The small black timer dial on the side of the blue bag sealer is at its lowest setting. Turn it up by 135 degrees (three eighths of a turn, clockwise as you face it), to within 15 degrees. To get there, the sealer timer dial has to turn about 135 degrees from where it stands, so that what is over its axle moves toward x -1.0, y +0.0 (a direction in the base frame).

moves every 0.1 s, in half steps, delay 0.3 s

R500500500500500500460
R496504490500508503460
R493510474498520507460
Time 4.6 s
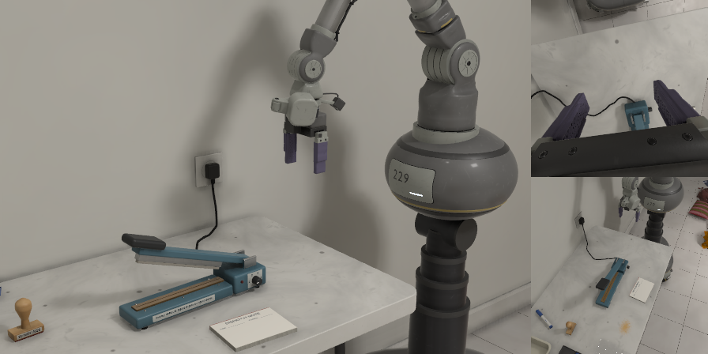C517 R521618648500600500560500420094e566490667

R484522450497538514500
R476532427494554520500
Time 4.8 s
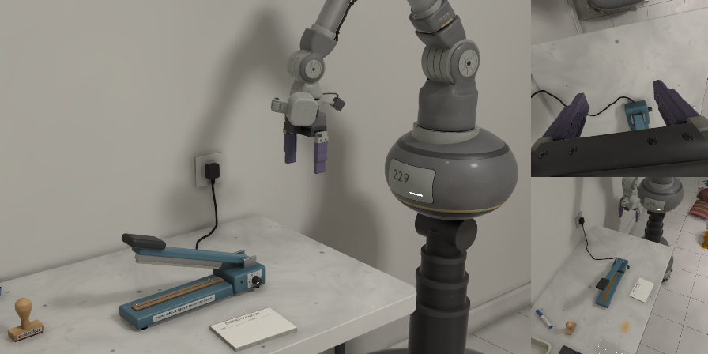C517 R521618648500600500560500420094e566490666

R470540411491566522500
R467544402489574524500
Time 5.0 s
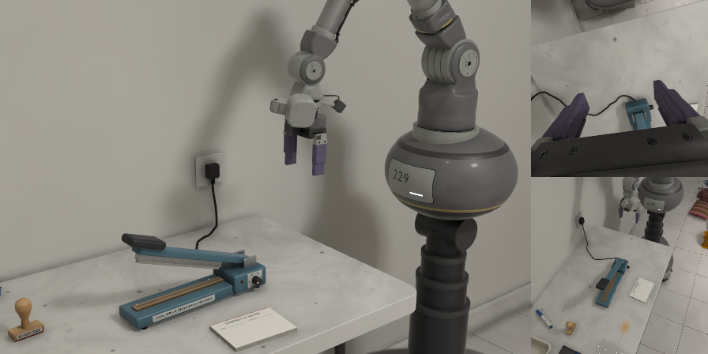C517 R520620644497600500552501415094e566491663

R466548401485576522460
R466550401484576521463
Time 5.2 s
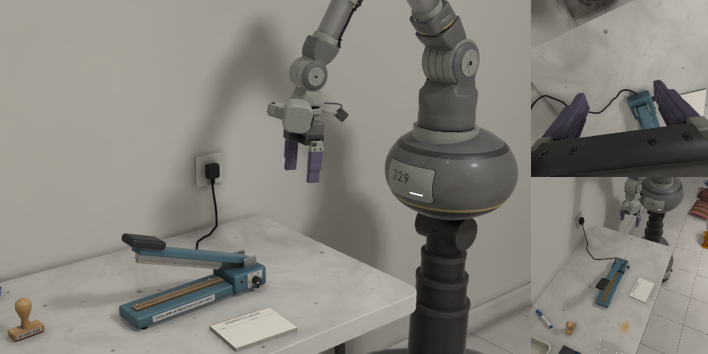C517 R518623638491600499536502407086e566494657

R464554405482576519500
R464558408481574518500
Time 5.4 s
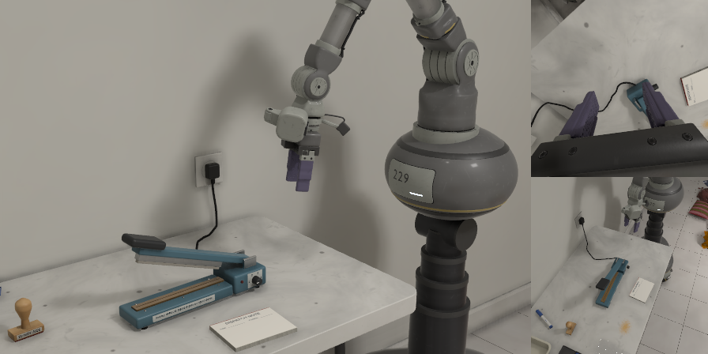C517 R514628627484599498510499400035e567499648

R464562411478574515500
R465566415478574512500
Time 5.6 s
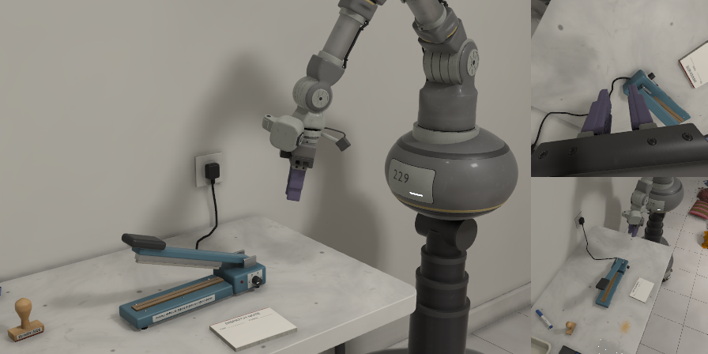C517 R512631622479598497494496400027e569504641

R463574425476574509500
R462580432477574508500
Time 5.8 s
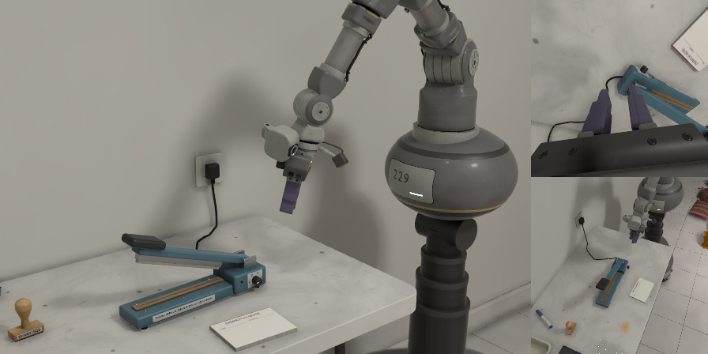C517 R509636614475597497473490404027e570511633

R465580448477566505500
R473570465481554504500
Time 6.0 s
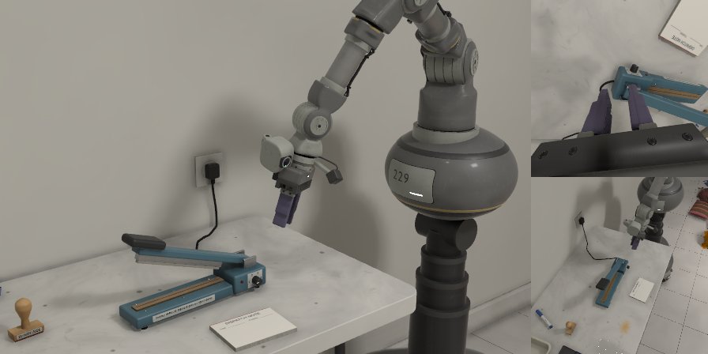C517 R506642608472596496454483413027e571518627

R482550481486536502500
R490526493491520502500
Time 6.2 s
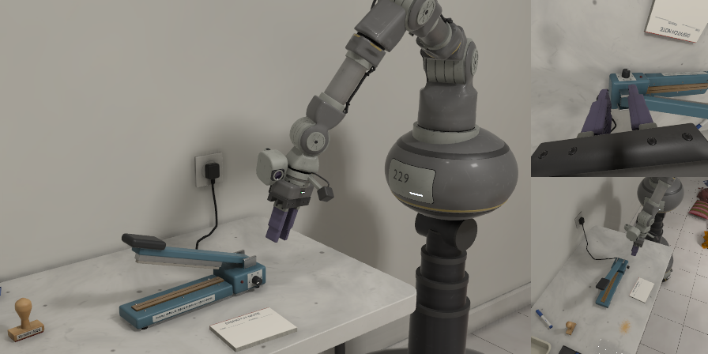C517 R502649603470595496438477425027e571527622

hold
hold
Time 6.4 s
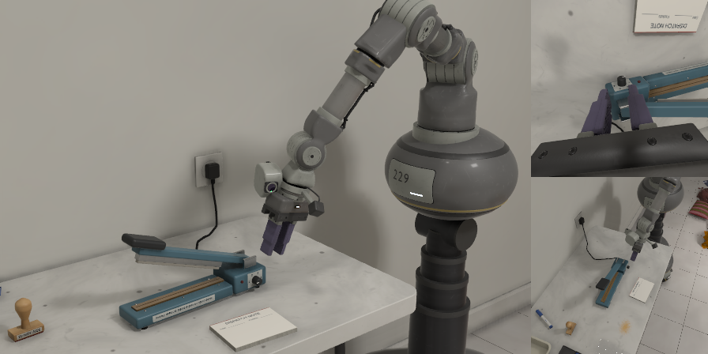C517 R501654601469595496429474435027e571533619

hold
R489520497509500486500
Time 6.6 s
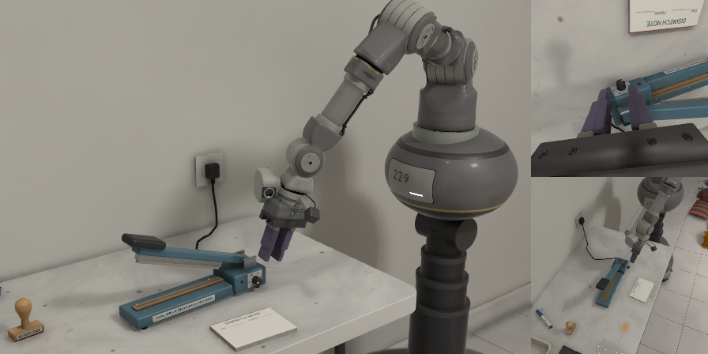C517 R500655600468595496427472438027e570534619

R479538492518500475500
R473554492525502466500
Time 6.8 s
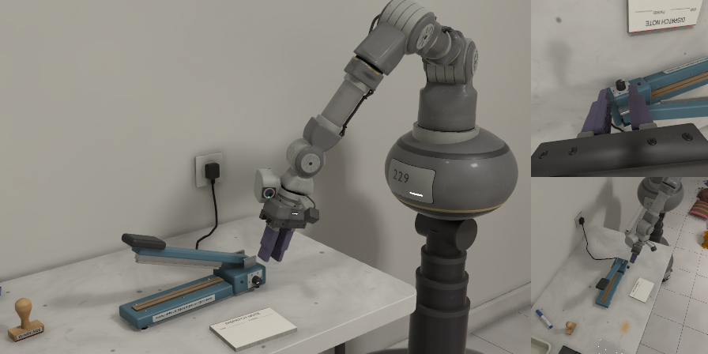C517 R500655600468595496427472438027e570534619

R478558496528502463500
R486552502527502464500
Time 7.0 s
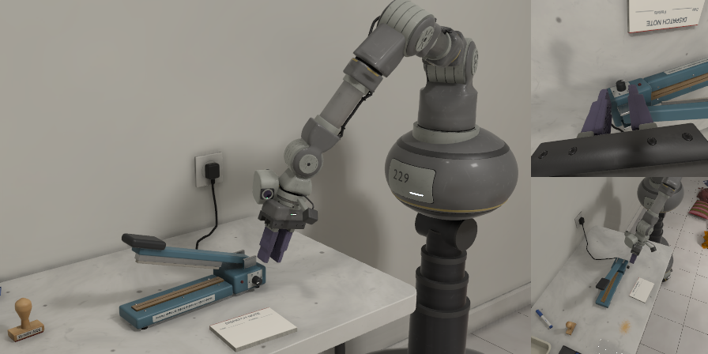C517 R499658600473596499425479437027e569539618

R493546504523500468500
R497534506517500477500
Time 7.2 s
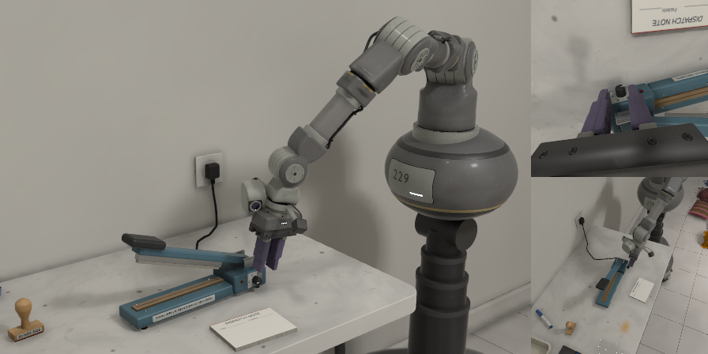C517 R497662599484598507423492436027e566550617

R500522506511500482500
R500512503506500489500
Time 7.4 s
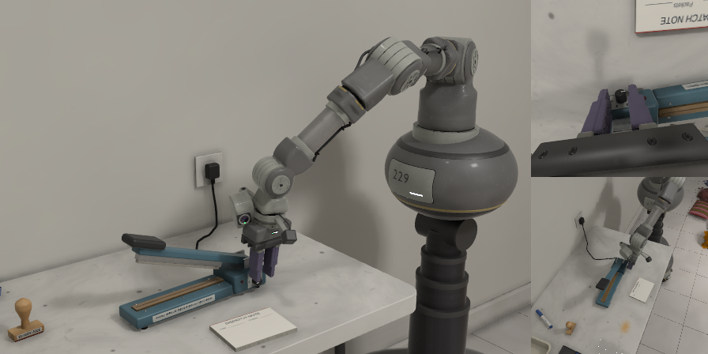C517 R496667599494599514423504436027e562559619

hold
hold
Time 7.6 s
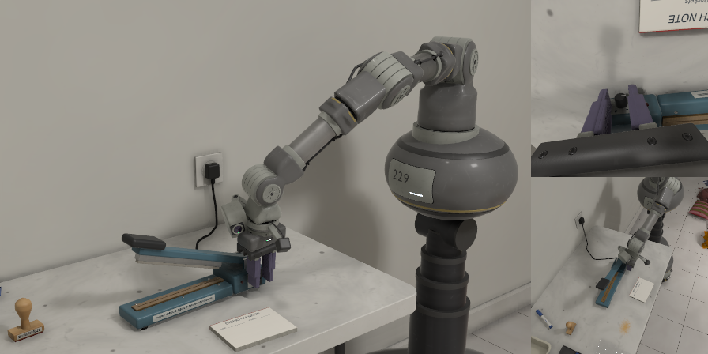C517 R496669600499598518423511437027e559565621

R501500501500500500473
hold
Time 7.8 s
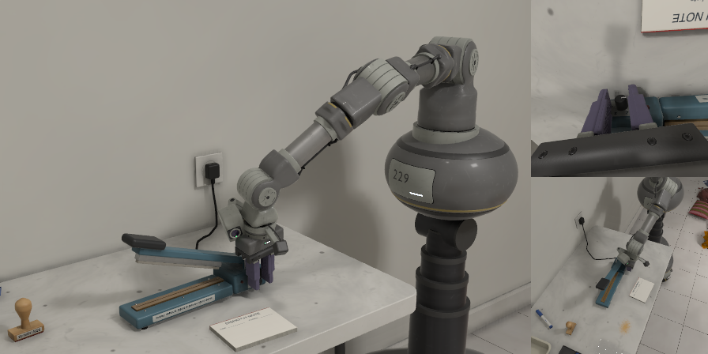C517 R496670600502598520424514437027e558567622

hold
R501498499
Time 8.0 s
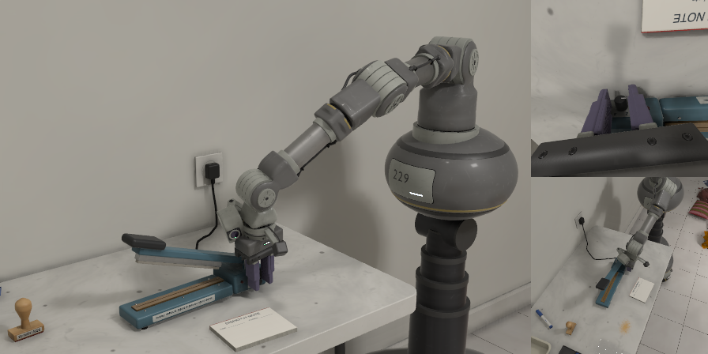C517 R496670600502598520424514437027e558567622

hold
hold
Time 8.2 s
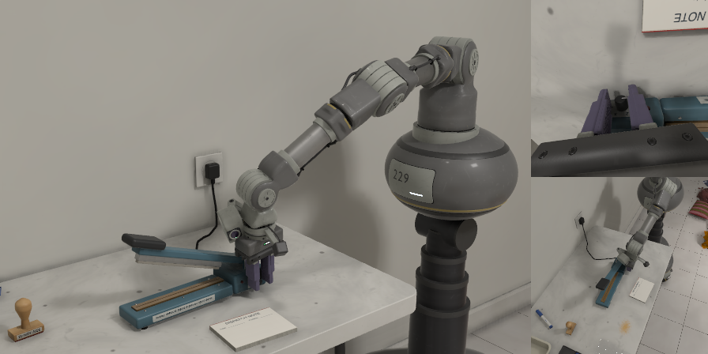C517 R496670600502598520424514437021e558567622

hold
hold
